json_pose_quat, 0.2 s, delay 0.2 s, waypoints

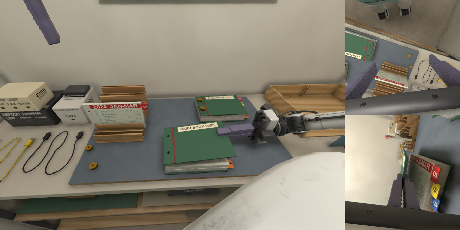R 321 -339 117, 45 88 -15, -7 -14 -99, 4. L 368 63 457, 0 0 -100, 0 100 0, 128. Base. Head -30 43. Camera 142 -41 493, 63 -36 -69, -50 -87 0
{"right": {"position": [0.321, -0.339, 0.117], "rotation": [0.633, -0.737, 0.179, -0.155], "gripper": 0.004}, "left": {"position": [0.368, 0.063, 0.457], "rotation": [0.000, -0.001, 1.000, -0.001], "gripper": 0.128}, "base": [0.000, 0.000, 0.000], "head": [-0.520, 0.758]}

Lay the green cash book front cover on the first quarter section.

{"right": {"position": [0.319, -0.337, 0.108], "rotation": [0.634, -0.736, 0.178, -0.155], "gripper": 0.000}, "head": [-0.518, 0.757]}
